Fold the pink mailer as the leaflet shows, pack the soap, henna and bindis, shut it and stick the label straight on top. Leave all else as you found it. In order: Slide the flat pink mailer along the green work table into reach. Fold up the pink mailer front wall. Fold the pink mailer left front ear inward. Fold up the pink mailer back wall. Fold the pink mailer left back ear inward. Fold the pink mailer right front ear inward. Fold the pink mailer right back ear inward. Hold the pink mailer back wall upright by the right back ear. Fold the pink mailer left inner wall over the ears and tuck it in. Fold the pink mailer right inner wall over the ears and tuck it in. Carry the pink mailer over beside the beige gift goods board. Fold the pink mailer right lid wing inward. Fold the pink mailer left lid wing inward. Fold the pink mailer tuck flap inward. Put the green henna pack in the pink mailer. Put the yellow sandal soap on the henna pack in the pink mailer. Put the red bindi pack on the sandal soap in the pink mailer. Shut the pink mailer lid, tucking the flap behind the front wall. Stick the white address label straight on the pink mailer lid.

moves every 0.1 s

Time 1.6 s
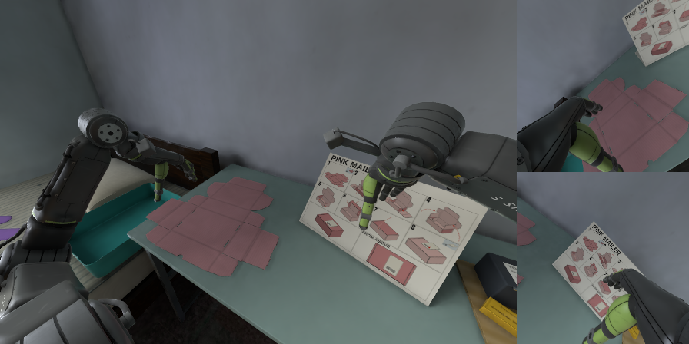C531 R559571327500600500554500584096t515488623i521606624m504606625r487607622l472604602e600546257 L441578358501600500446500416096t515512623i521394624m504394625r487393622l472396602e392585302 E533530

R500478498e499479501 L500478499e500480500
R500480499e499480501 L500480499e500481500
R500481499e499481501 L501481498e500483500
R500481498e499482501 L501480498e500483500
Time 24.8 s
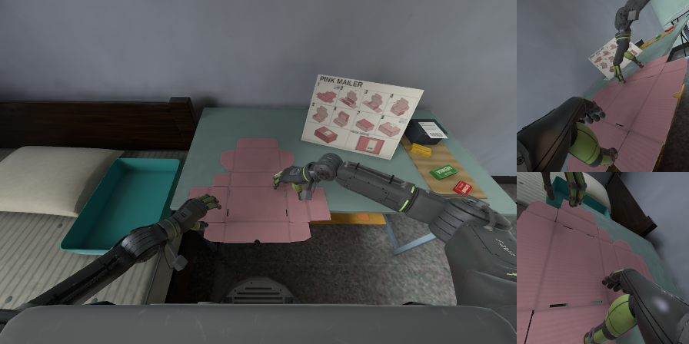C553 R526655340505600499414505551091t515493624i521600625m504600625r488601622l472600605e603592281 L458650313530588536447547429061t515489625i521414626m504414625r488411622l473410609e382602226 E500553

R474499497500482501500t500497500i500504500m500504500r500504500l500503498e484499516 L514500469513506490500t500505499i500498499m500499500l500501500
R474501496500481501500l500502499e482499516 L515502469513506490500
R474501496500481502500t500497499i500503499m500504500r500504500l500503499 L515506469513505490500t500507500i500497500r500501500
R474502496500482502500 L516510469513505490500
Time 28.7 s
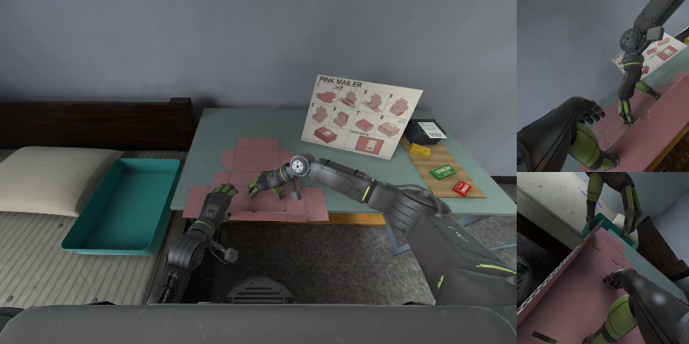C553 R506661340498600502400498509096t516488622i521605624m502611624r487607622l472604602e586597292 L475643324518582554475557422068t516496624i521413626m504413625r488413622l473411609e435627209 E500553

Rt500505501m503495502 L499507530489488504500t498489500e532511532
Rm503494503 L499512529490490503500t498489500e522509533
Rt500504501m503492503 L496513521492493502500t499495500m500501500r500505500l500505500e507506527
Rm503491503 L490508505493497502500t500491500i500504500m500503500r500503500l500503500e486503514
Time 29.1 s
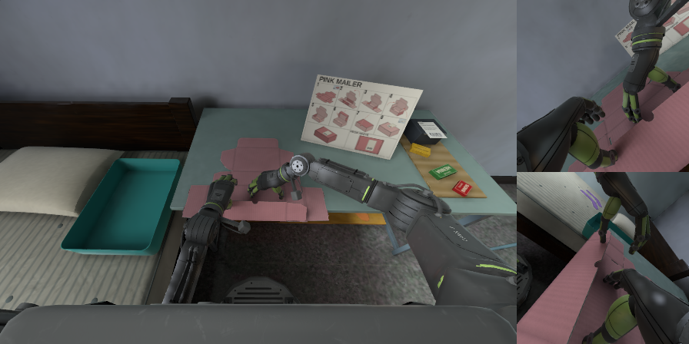C553 R506661340498600502400498509096t516489622i521605624m503612624r487607622l472604602e585597292 L474646334507590543486544411063t515491625i521413626m504413625r488414622l473412609e444631222 E500553

Rt499503501m503490503 L485503491493500502500t500491500i500505500m500504500r500505500l500504500e470500505
R502514495m502489503 L482502485493501501500t500491500i500506500m500504500e463497501
Rt498504501m502488503 L481502484493501501500t500491499i500507500m500505500r500505500l500505500e464496500
L482503484492501502500t499496500i500504500m500504500r500506500l500506500
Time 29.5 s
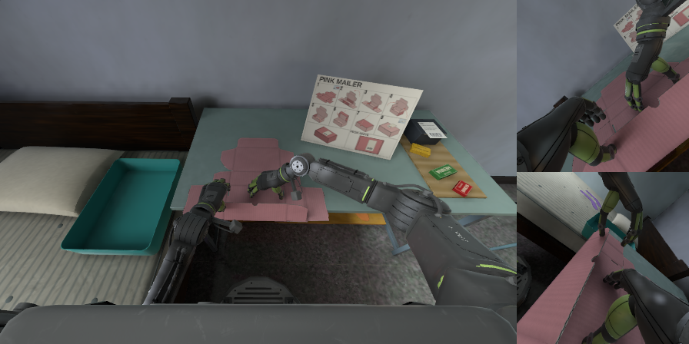C553 R506661340498600502400498509096t516487622i521605624m504610624r487607622l472604602e586597291 L467647329505594534486535407048t516482624i521420626m504418625r488419622l473417609e431630223 E500553

Rm502488503 L481504485492502502500t499496499i500504499m500505499r500507500l500507500
Rt498505501m503487503 L479507488491502501500t499496499i500504499m500505499r500506500l500506500
L476510491490502502500m500504500r500505500l500504500
Rm503486503 L475510492490501502500t499496499i500503500m500503500l500503500
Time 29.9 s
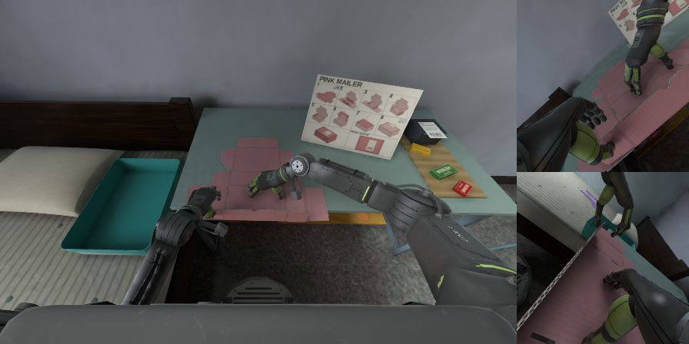C553 R506661340498600502400498509096t516488622i521605624m504610624r487607622l472604602e586597291 L459649323504598522483522404039t516478624i521425625m504424625r488427622l473425609e422628223 E500553

Rm503485503 L479508498491502502500t499495499i500503500m500503500r500503500l500503500
L491504512495505501500t500494500i500504500m500503500
Rm503484503 L503500523498508501500t500493500i500504500m500503500r500502500l500502500
Rt498504500 L512498526500508500500t500492499i500504500m500503500r500502500l500502500
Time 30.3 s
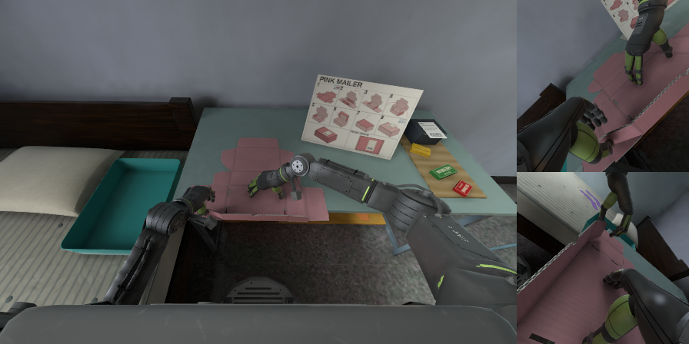C553 R506661340498600502400498509096t516488622i521605624m504609624r487607622l472604602e586597291 L454651325503599514478514404032t516475623i521429625m504427625r488430622l473428609e416627231 E500553

Rt498505501m503484504 L517498524500508500500t499505501i500498501m500500501r500497500l500497500
Rt497505501m503483504 L522499518500508500500t499508502
L525500512500508500500t499509501
Rm502483503 L528502506500508500500t500505500
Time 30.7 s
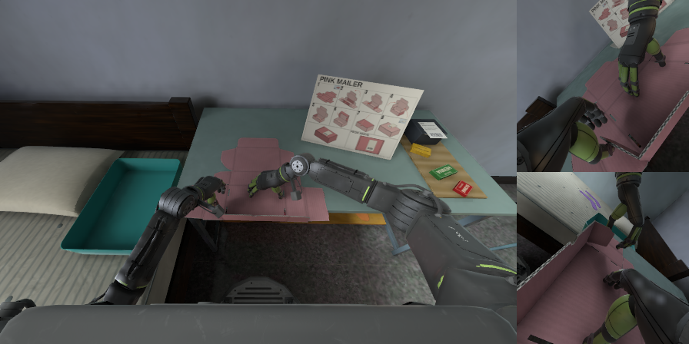C553 R506661340497600502400497509096t515488622i521605624m504608625r487607622l472604602e586597291 L463651334504599513465513407037t514480625i521428626m504428626r488427622l473425609e418628241 E500553

L529504501499508500500
L528503494497507501500t502500500
Rm502483503 L526502489495507502500
L524503484494507503500t502498500
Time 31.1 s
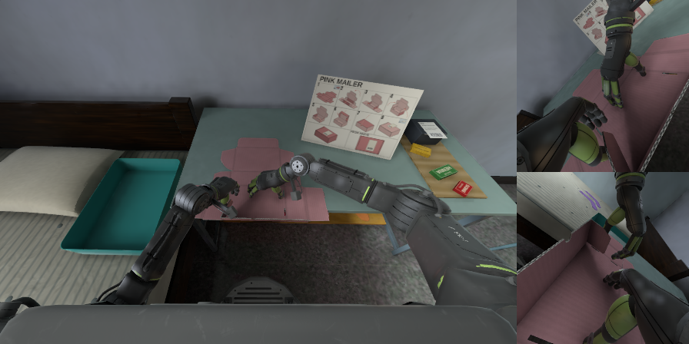C553 R506661340497600502400497509096t515488622i521605624m504608625r487607622l472604602e586597291 L475652332504600508454509411040t514482624i521428626m504428626r488427622l473425609e422628246 E500553

Rt499504501m502482503 L520505481495505503500t502498500
L517506479495503503500t502497500
L513507481496502502500
L506504489t502498500
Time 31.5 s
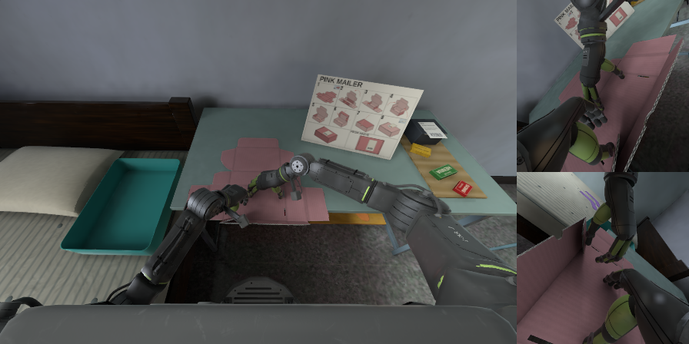C553 R506661340497600502400497509096t515488622i521605624m504607625r487607622l472604602e586597291 L481654324500600501449501414037t514480624i521428626m504428626r488427622l473425609e426629245 E500553

L501501496499500500500t502499500
hold
Rm503481502
hold
Lt501501500
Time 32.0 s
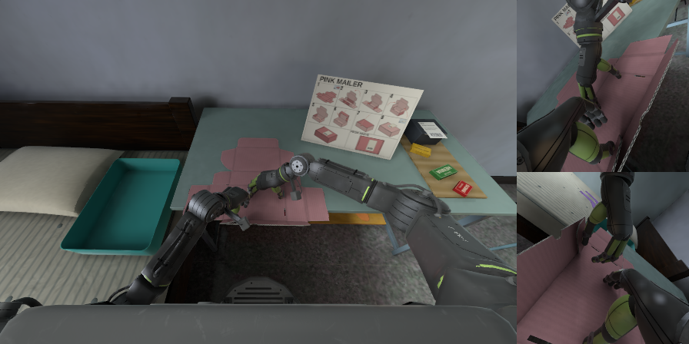C553 R506661340497600502400497509096t515488623i521605624m504607625r487607622l472604602e586597291 L482655322500600500449500414035t516478624i521428626m504428626r488427622l473425609e426629245 E500553

L500501501
hold
Lt500501500
Rm502480502
hold
Rt500504500
hold
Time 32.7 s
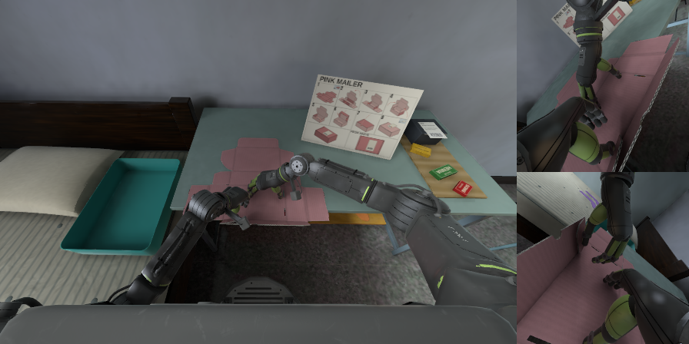C553 R506661340497600502400497509096t515489623i521605624m504607625r487607622l472604602e586597291 L482656322500600500449500414036t516478624i521428626m504428626r488427622l473425609e426629245 E500553

Lt499501501
Rt500503501m502482503
hold
Rm502485503 L498487502t499502500
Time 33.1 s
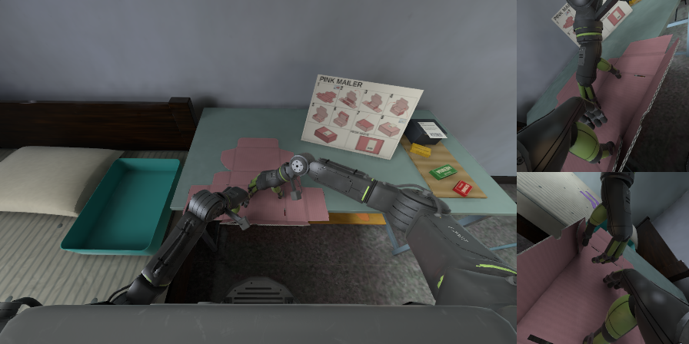C553 R505661340497600502400497509096t515489622i521605624m504601625r487607622l472604602e586597291 L482656322500600500449500414036t515478625i521428626m504428626r488427622l473425609e426629245 E500553

Rm502488503 L496467506t499501500i500501500r500501500l500501500
Rm502491503 L490455511499499498500t500503500i500499500m500498500r500499500l500499500
Rm501493503 L483456515496497496500t500500499i501500500m500500499r499500500l500500501
Rm501495503 L474464519493495493500t501503500i500496500m500496500r500496500l500496500
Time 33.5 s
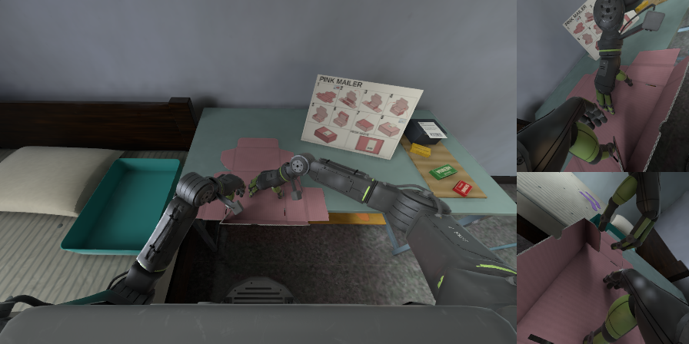C553 R506661340497600503400496509096t515490623i521605624m505599626r487607622l472604602e586597291 L478640327503600498451499413038t514480625i521427626m504427625r488427622l473425609e425628254 E500553

Rm501496502 L466473522491493490500t501500500i500499500m499500500r500499500l500499500
R505512493498502494500m501498502 L461482523490492488500t500505500i500494500m500495500r500495500l500495500
R505506490500506493500t501502500m501499502 L461488522490492487500t500500499i500499500m500499500r500499500l500499500
R505503486502510492500t501501500m501500502 L464492521490491488500t500506500i500494500m500494500r500494500l500494500
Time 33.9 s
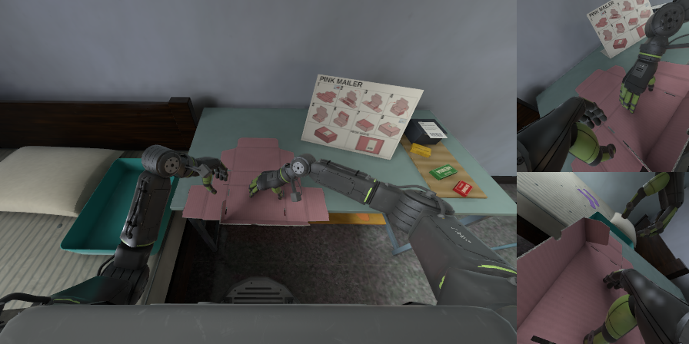C553 R506660339498600504401498513096t515492623i521605624m504601626r487607622l472604602e588596290 L463631335521597485460494409045t515483624i521423626m504423625r487423622l472421609e421624262 E500553

R505502484503513492500t500497500m501500502 L467494520489490489500t500501500i500500499m500499500r500499500l500499500
R505502483504514493500t500496500m502499501 L471495519488490491500t500506500i500495500m500495500r500495500l500495500
R504501483504515493500t500497500 L474497519488489492500t500501500i500499500m500499500r500499500l500499500
R503501484504515494500m502496500 L478499518487489494500t500504500i500496500m500497500r500497500l500497500
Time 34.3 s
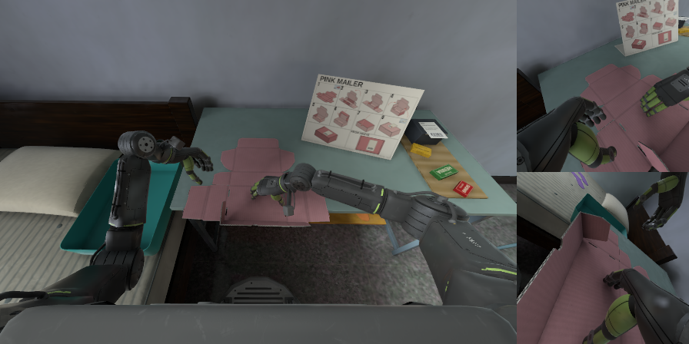C553 R508660333507599510406503533096t515488623i521605624m504607627r487607622l472604602e593597286 L451628344538588473473483405052t515487624i521420626m504419625r487419622l472416609e418619269 E500553

R503500485505515495500 L482500517486489496500t500501500i500499500m500499500r500499500l500500499
R503500486505516495500m501496500 L486501517486488497500t500502500i500498500m500498500r500498500l500499500
R503499487505516495500 L489502516486488499500m500499500r500499500
R502502488505514496500m500497499 L492503515486489500500
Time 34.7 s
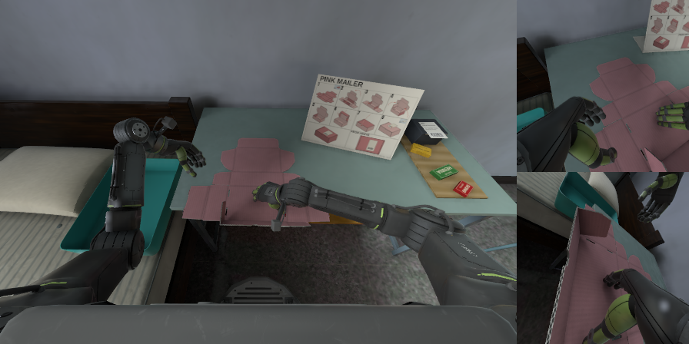C553 R508659328516598514416506553096t515488623i521605624m505605626r487607622l472604602e592603280 L445629351548579462487463408056t515488624i521418626m504418625r487417622l472415609e418614278 E500553

R502506490505512497500m500498499 L493504515486489500500t500499500i500501500m500501500r500501500l500501500
R502507493503508498500 L494505514486489501500
R502506496m500499500 L496505513486489501500
R503505498499501498500 L497505514486489502500t501496500i500502500m500501500r500501500
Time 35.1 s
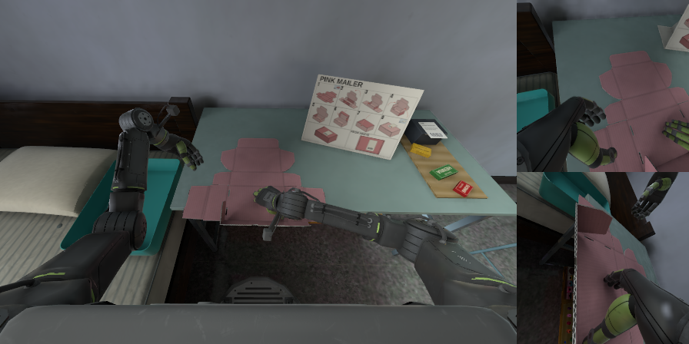C553 R508660326519597518422503563096t515488623i521607623m505605625r487607622l472604602e591607277 L442631357555570454502444417055t515488624i521418626m504419625r487418622l472416609e420607287 E500553

R503505499 L498505514486489502500t500499500i500501500m500501500r500501500l500501500
Rm500499501 L498505514486489502500t500497500i500502500m500501500r500501500
Ri501498501 L497505513485489502500t500499500m500501500r500501500
L497505513485489501500t500497500i500502500r500501500l500501500
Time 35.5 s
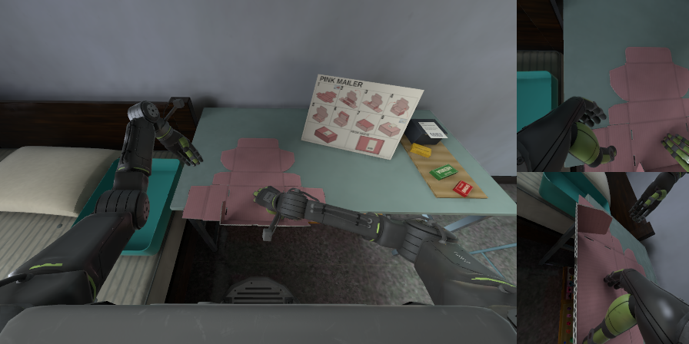C553 R508660326518597518422503563096t515488623i520607623m504605625r487607622l472604602e591607277 L441633363561560449516427433050t515485624i521420626m504420625r487419622l472417609e422598296 E500553

Ri501497501m500500501 L497505513486489501500t500501500i500501500m500501500r500501500
L497504509490492502500t500501500
Ri501496501
Ri501495502m499501501 L500500499499499501500
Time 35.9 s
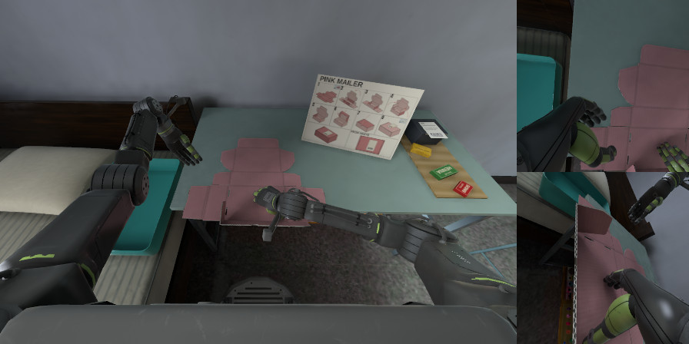C553 R508660326518597519422503563096t515488623i521606624m504605625r487607622l472604602e591607277 L441635367566553447523418447050t515485624i521421626m504420625r488420622l472418609e425587303 E500553

Ri501494502
Ri501493502m499502500 L501499499
Ri501493502
R504506499i502492502m500503500
R504507499i502491502
Ri502490503m501500500
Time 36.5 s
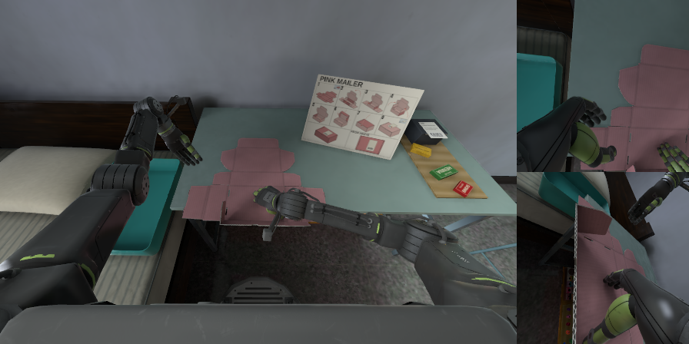C553 R508660326518597519422502563096t515488623i521605624m504607626r487607622l472604602e591607277 L441635367566553448524419447050t515485624i521421626m504420625r488420622l472418609e425587303 E500553

R504507497502501497500i501489503
R503505496508501497500i501488503
R503505496512500497500i501488503
R502504496514500498500i501488503
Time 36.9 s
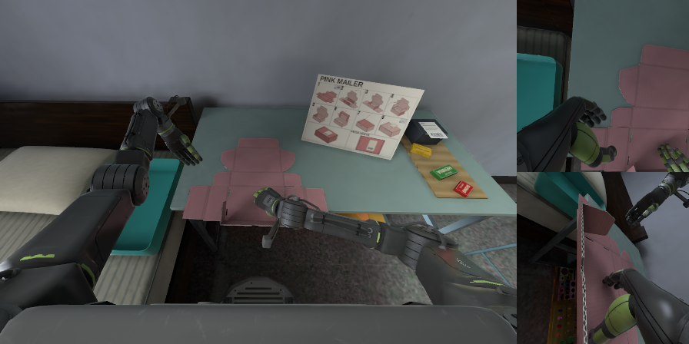C553 R508661325519594530422496563096t515488623i521601625m504607626r487607622l472604602e591610273 L441635367566553448524418447050t515485624i521421626m504420625r488420622l472418609e425587303 E500553

R503505496514501498500
R504506496515501498500
R504507496515500499500
R504508496515500499500i500495501
